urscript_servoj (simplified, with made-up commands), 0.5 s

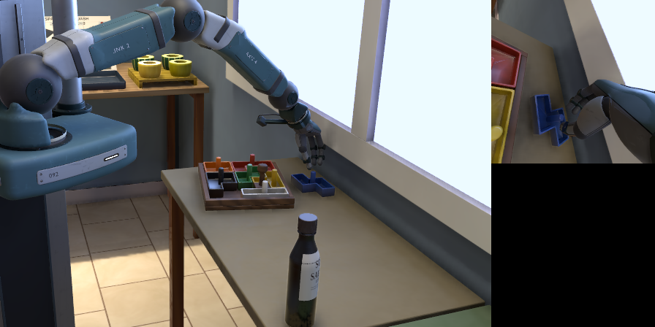R joints -75 65 65 10 -25, 252 715 79, 27 2 -96, -8 100 0, 27, tips 16 26 124, 24 68 125, 6 68 126. Torso joints 633. Base. Camera 1045 -618 647, -57 74 -35, 78 62 4
servoj([-1.3099, 1.1428, 1.1290, 0.1747, -0.4370])
rq_move(184)
set_thumb([0.016, 0.026, 0.124])
set_index([0.024, 0.068, 0.125])
set_middle([0.006, 0.068, 0.126])
set_torso([0.633])
set_base([0.000, 0.000, 0.0000])

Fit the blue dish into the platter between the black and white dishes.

servoj([-1.3098, 1.2129, 1.0903, 0.1418, -0.4369])
rq_move(219)
set_thumb([0.016, 0.034, 0.123])
set_index([0.024, 0.064, 0.125])
set_middle([0.006, 0.063, 0.125])
set_base([0.000, 0.000, 0.0003])
